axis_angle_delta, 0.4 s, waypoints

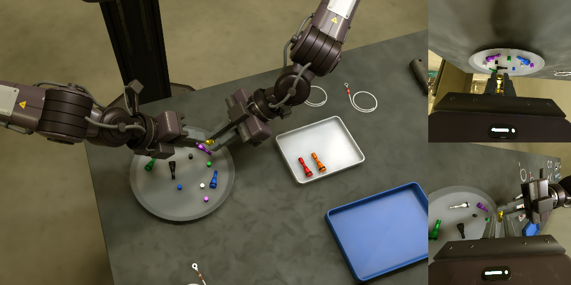R 442 32 99, -3 73 -68, 19 67 72, 17. L 443 74 69, 0 -77 -64, 100 0 0, 15. Base. Camera 837 -70 824, -45 17 -88, 32 95 1

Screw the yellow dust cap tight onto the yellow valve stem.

right position: 0.0 0.1 0.0; rotation: 0.01 -0.73 0.68 16.5
left position: -0.1 0.1 0.0; rotation: -0.54 0.50 -0.68 0.1; gripper: 0.0
base: 0.0 0.0 0.0
